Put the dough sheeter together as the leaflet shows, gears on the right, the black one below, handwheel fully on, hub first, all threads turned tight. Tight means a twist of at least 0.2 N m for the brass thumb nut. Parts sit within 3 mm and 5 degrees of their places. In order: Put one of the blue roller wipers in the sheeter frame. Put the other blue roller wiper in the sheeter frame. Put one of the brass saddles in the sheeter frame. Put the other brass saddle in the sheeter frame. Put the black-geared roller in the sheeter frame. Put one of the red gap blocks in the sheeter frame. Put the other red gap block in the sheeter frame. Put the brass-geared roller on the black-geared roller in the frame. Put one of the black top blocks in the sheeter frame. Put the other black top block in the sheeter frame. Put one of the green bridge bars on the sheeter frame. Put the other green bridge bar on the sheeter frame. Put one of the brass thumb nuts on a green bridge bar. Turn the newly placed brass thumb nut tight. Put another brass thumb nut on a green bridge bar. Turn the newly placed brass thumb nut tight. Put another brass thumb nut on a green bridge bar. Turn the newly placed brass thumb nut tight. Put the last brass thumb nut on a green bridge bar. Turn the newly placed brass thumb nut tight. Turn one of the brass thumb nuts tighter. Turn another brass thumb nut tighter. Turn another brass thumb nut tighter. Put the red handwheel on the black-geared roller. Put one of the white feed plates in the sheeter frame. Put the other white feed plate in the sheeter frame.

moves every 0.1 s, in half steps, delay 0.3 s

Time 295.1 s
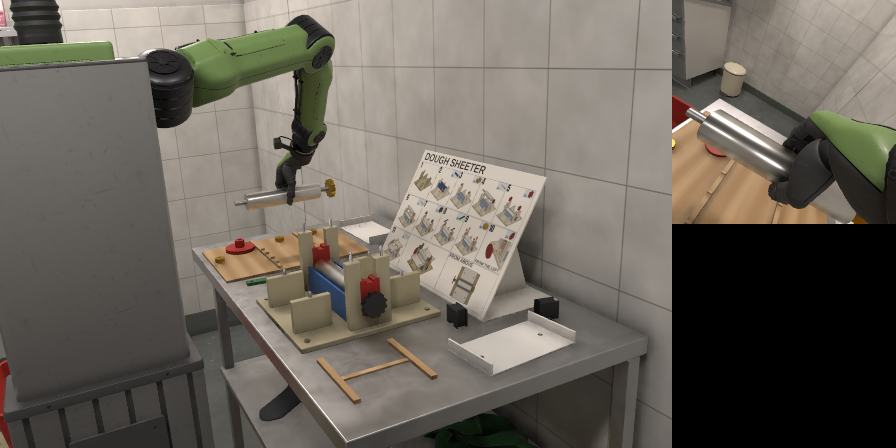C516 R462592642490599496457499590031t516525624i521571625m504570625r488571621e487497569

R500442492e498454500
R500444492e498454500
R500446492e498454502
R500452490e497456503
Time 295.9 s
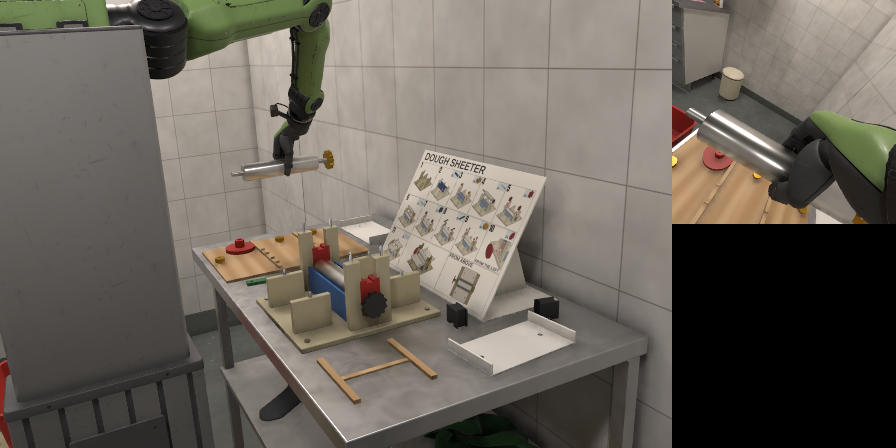C516 R462573642492600496458500591031t516525624i521571625m504570625r488571621e486475569

hold
hold
hold
B499500500
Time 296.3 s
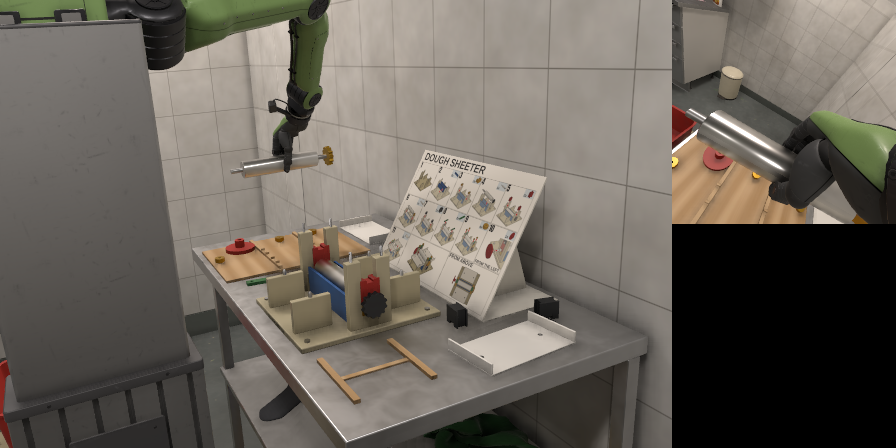C516 R462572641492600496458500591031t515525624i521571625m504570625r487572621e486474569

B491500499
B479500498
B466500496
B455500495
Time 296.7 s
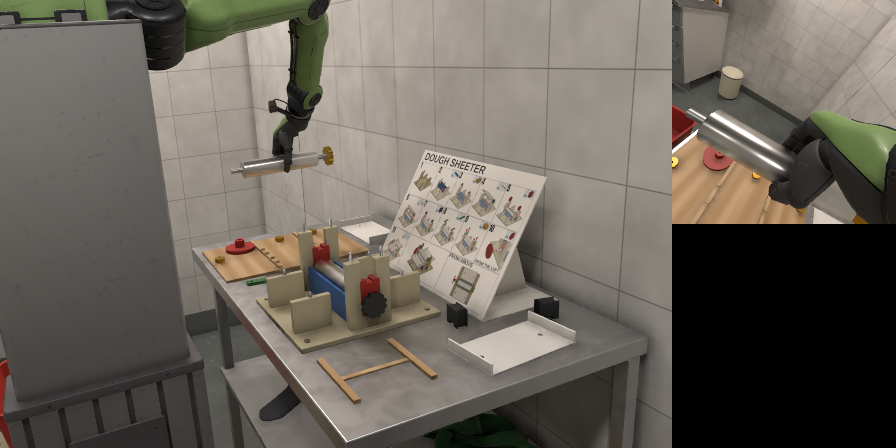C516 R463572641492600496458501591031t515525624i521571625m504570625r487572621e487474568

B446500494
B441500494
B438500494
B438500494
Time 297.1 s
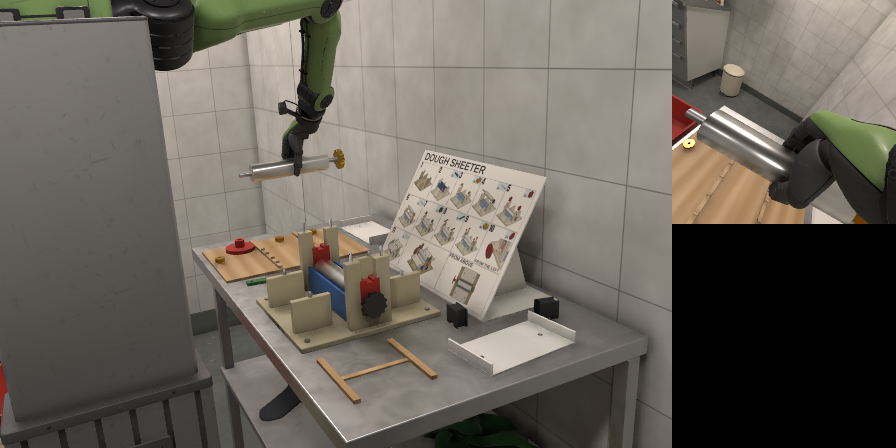C516 R471572626492600496459501591031t515525624i521571625m504570625r487572621e493474556

B442500494
B449500494
B458500495
B469500496
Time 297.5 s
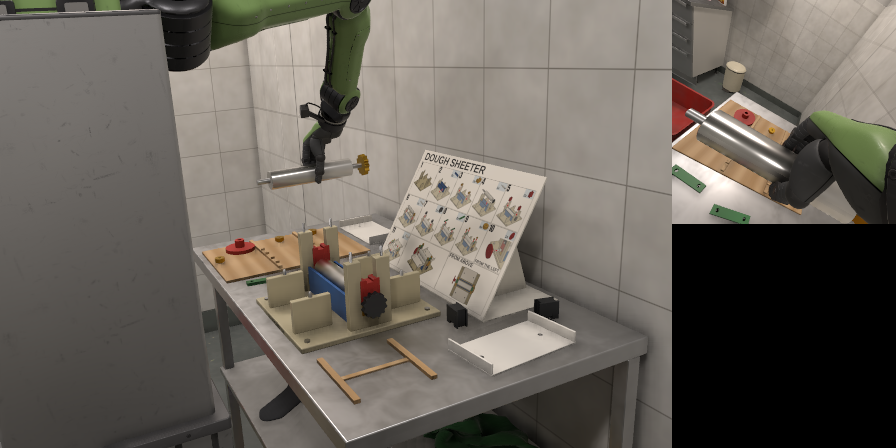C516 R485572600492600496461500592031t515525624i521571625m504570625r487572621e506474530

B481500498
B493500497
B500500487
B501500469
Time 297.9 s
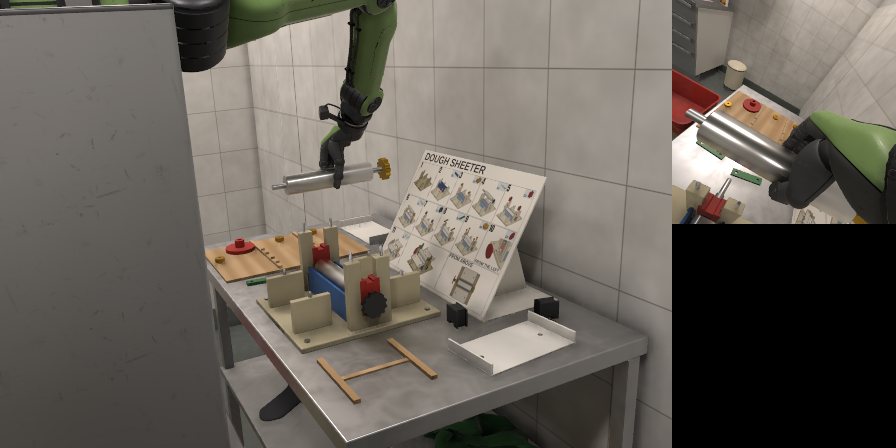C516 R495571582491600497462500592031t515525624i521571625m504570625r487572621e515474512

R503496497 B500500453
R509492492 B500500446
R507492492 B500500450
B500500463
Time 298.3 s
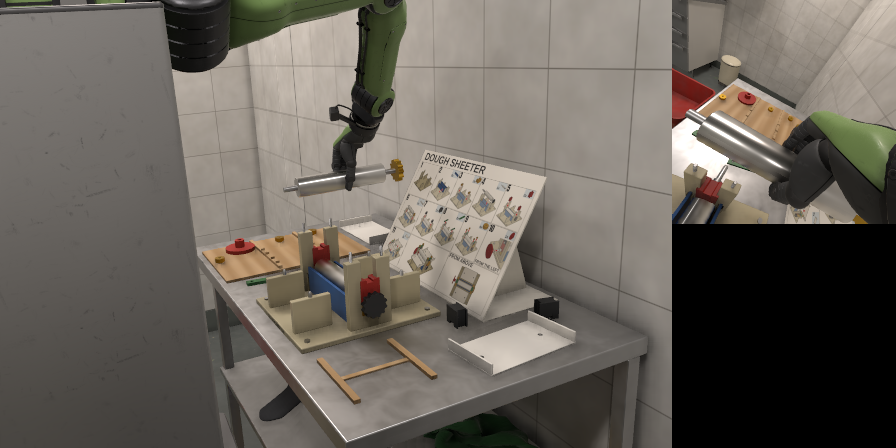C516 R504572579492600497468501595031t515525624i521571625m504570625r487572621e519473506

B500500483
R490496508
R490496508
hold
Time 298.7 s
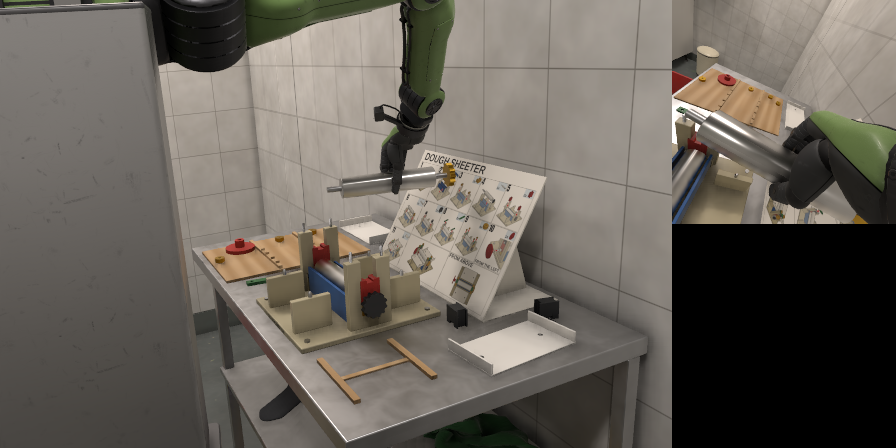C516 R527571564491600499481500598031t515525624i521571625m504570625r487572621e531474491

hold
hold
hold
hold
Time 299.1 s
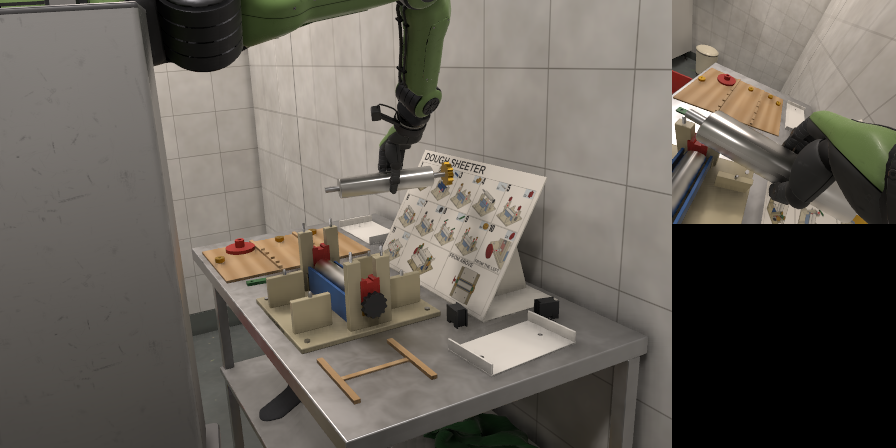C516 R525571566491600498481500598031t515525624i521571625m504570625r487572621e531473491

hold
R501510485505508503500
R507528468509516504500
R506542454511520506500
